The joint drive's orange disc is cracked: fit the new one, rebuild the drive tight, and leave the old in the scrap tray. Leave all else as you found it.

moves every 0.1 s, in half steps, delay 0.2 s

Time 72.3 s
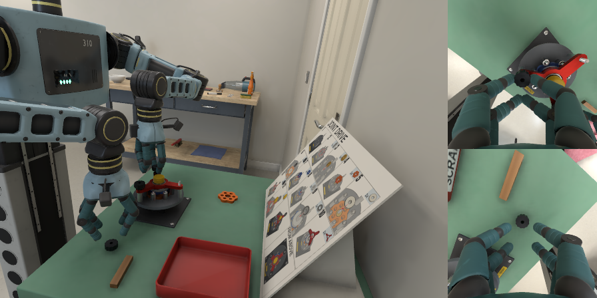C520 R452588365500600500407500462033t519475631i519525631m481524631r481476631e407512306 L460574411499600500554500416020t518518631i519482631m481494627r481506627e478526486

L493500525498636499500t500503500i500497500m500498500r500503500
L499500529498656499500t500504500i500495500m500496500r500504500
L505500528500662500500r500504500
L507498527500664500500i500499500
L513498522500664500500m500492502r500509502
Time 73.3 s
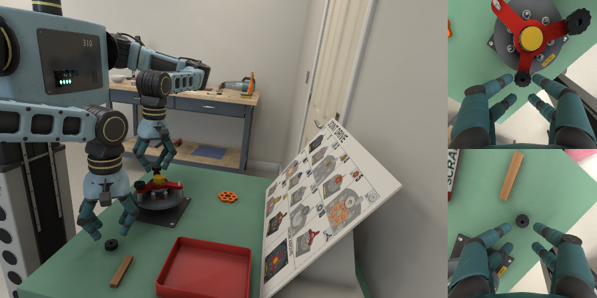C520 R452588365500600500407500462033t519475631i519525631m481524631r481476631e407512306 L462574418500600500409500459029t518523631i519478631m481482630r481519630e480517493

L523498492500664500500
L522498487500664500500t500495500i500505500m500504500r500496500
L517500484500664500500m500505500
L513498483500648500500t500495500i500505500r500495500
L504498493500566500500t500496498i500506498m500506498r500494498
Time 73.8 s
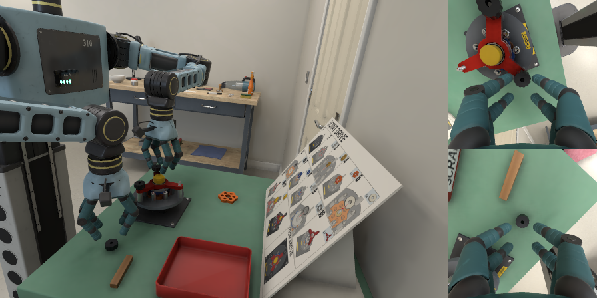C520 R452588365500600500407500462033t519475631i519525631m481524631r481476631e407512306 L467574418500600500423500563029t518522631i519477631m481478631r481522631e480513492

L494498507500470500500t500489495i500518493m500517493r500483493
L487500517500390500500t500482492i500528486m500526487r500474487
L482498520500352500500t500481492i500530485m500525487r500475487
L479498517500340500500t500480491i500531484
L475498514500338500500t500480492i500530485m500516491r500484492
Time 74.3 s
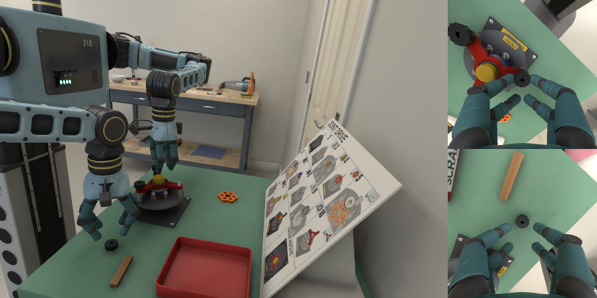C520 R452588365500600500407500462033t519475631i519525631m481524631r481476631e407512306 L468574417500600500447500585019t518517630i519482630m481494626r481506626e481512491

L473498507500336500500t500481492r500485492
L472498503500336500500i500529486m500515492
L474498497500336500500t501482493i500528487m500514493r500486493
L475498491500336500500t501483493i500526487m500513493r500488493
L479498486500336500500t500484494i500525488m500512494r500489494
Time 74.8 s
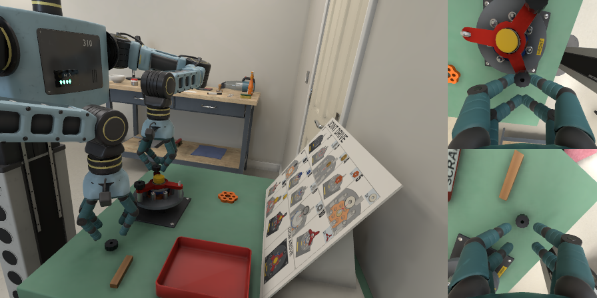C520 R451588365500600500407500462033t519475631i519525631m481524631r481476631e407512306 L463574419500600500400500492019t518517630i519482630m481495626r481505626e480516493

L482498483500336500500t500485495i500523490m500510495r500491495
L489498478500336500500t500486495i500522491m500509496r500492496
L494498478500336500500t500487495i500520491m500508496r500493496
L498500477500336500500t500487496i500518493m500506497r500495498
L503500480501352498500t500491497i500513495m500504498r500496498
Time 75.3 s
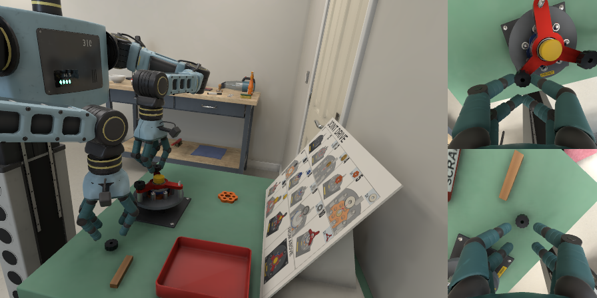C520 R451588365500600500407500462033t519475631i519525631m481524631r481476631e407512306 L459574416499600500463500407019t518518630i519483630m481494627r481506626e479521490

L502500492501434498500t500497499i500505498m500501499r500499499
L498498508500530500500t500501500i500499500m500499500r500501500
L496498522500610500500t500503500i500497500m500497500r500503500
L499498529500648500500t500504500i500496500m500496500r500504500
L503500528500660500500t500503500
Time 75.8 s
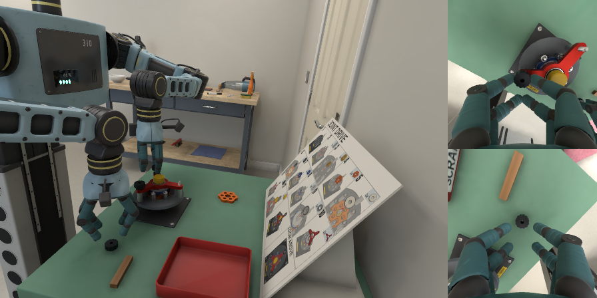C520 R451588365500600500407500462033t519475631i519525631m481524631r481476631e407512306 L459574412500600500534500406021t518519631i519481631m481493627r481507627e478524487

L505500526500662500500t500502500i500499500
L513500522500664500500t501500500m500493502r500507502
L516498519499664502500m500491503r500509503
L521498516499664502500i500499500m500490503r500510503
L522498510499664502500
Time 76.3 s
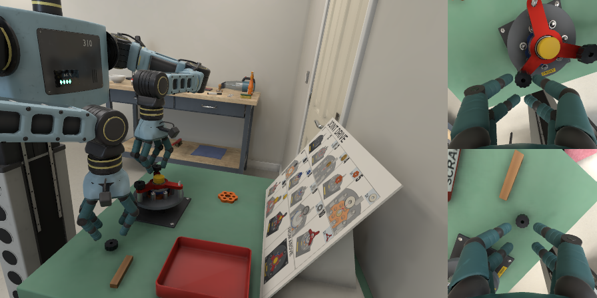C520 R451588365500600500407500462033t519475631i519525631m481524631r481476631e407512306 L461574418500600500428500431029t518523631i519478631m481487628r481513628e480518492

L524500504500664500500t500501500m500495501r500505501
L523500498500664500500m500497501r500503501
L523500492500664500500
L520498487500664500500t500496500i500504500m500503501r500497501
L517498484500664500500
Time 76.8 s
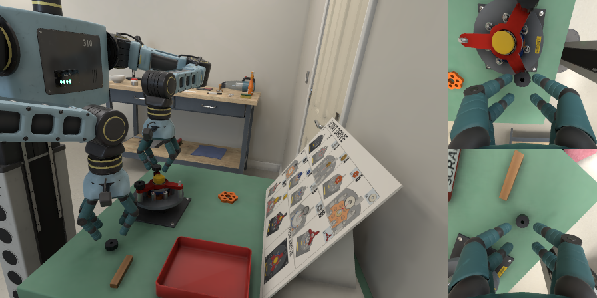C520 R452588365500600500407500462033t519475631i519525631m481524631r481476631e407512306 L465574419500600500403500524030t519523631i519477631m481478630r481521630e480514493

L513498483500654500500i500504500m500504500
L508498486500614500500t500499500m500503499r500498499
L502500492500566500500t500492497i500514495m500514495r500487495
Lt500485494i500525489m500524489r500476489
Lt500481491i500530484m500528485r500472485
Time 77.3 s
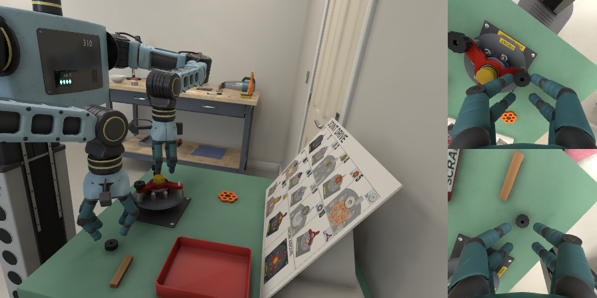C520 R452588365500600500407500462033t519475631i519525631m481524631r481476631e407512306 L468574415500600501473499596024t519520631i519480631m481481631r481519631e481511490

Li500529485m500519489r500481489
Lt499481492i500531485m500517491r500483491
L496498507498474499500
L492496512500426500500
L488496520500380500500
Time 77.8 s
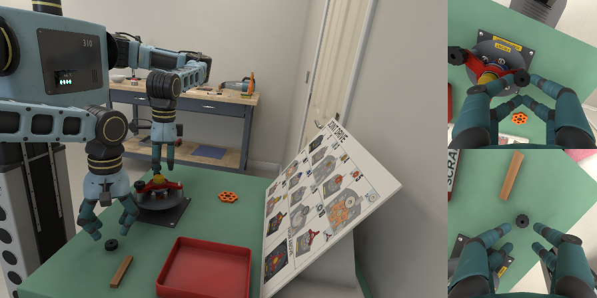C520 R452588365500600500407500462033t519475631i519525631m481524631r481476631e407512306 L469574415500600501485499599019t519517629i519482630m481495626r481505626e481511490

L484498523500352500500
L480498520500342500500t501482493i500529485m500515491r500485491
L477498517500338500500t501483494i500528487m500514492r500486493
L475498510500336500500t501484494i500527487m500513493r500487493
L472498505500336500500t500485494i500525488m500512493r500488493
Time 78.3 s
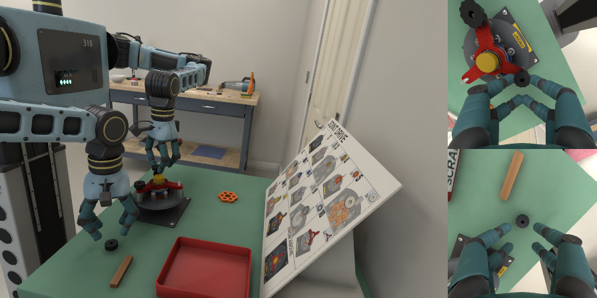C520 R452588365500600500407500462033t519475631i519525631m481524631r481476631e407512306 L467574418500600501423500564019t518517629i519482631m481495627r481505626e481513492

L473498499500336500500t500486495i500523490m500510495r500490495
L475498493500336500500t500487496i499521491m500508496r500492496
L478498488500336500500t500488496i499520492m500507497r500493497
L481498485500336500500t500488496i499518493m500506497r500494497
L485498479500336500500t500489497i499516494m500505498r500495498
